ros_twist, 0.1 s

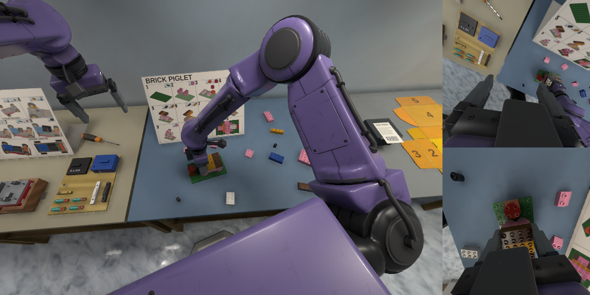R 445 -74 63, 0 0 -100, 100 -7 0, 62. L 560 145 340, 0 0 -100, 0 -100 0, 94. Base. Camera 114 -26 694, 50 -21 -84, -38 -92 0

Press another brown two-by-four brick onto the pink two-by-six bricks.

right_twist: {linear: {x: 0.004, y: 0.001, z: 0.000}, angular: {x: 0.00, y: 0.00, z: 0.00}}
right_gripper: {position: 0.073}
left_twist: {linear: {x: 0.000, y: 0.000, z: 0.000}, angular: {x: 0.00, y: 0.00, z: 0.00}}
left_gripper: {position: 0.094}
cmd_vel: {linear: {x: 0.000, y: 0.000}, angular: {z: 0.00}}
